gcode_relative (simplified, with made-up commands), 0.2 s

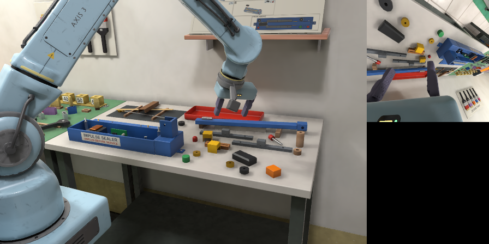R 504 -250 168, 16 37 -92, -66 73 18, 72. Base. Camera -286 -529 454, 84 41 -35, 42 -90 -5

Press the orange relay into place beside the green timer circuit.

G91 G1 X-8.5 Y-43.4 Z-0.9 A4.8 B-9.7 C3.6 S72.0
